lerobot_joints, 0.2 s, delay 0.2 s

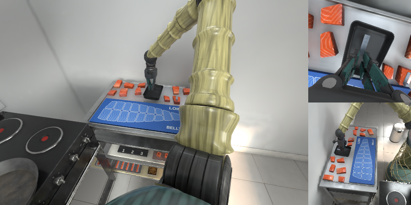R joints 163 48 -31 97 -41 -46 54, 536 -776 77, 0 -1 -100, -96 -29 0, 13. Torso joints 627. Base. Head -59 40. Camera 94 -83 625, 39 -65 -65, -86 -51 0
{"j1.pos": 163.1, "j2.pos": 48.2, "j3.pos": -30.7, "j4.pos": 97.2, "j5.pos": -40.9, "j6.pos": -45.9, "j7.pos": 53.9, "grip.pos": 12, "t1.pos": 626.7, "forward.pos": 0.0, "left.pos": 0.0, "turn_left.pos": 0.0, "pan.pos": -59.1, "tilt.pos": 40.4}

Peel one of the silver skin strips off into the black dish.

{"j1.pos": 162.5, "j2.pos": 49.6, "j3.pos": -30.5, "j4.pos": 95.7, "j5.pos": -40.8, "j6.pos": -46.3, "j7.pos": 52.9, "grip.pos": 8, "t1.pos": 626.7, "forward.pos": 0.1, "left.pos": 0.0, "turn_left.pos": 0.0, "pan.pos": -59.1, "tilt.pos": 40.4}
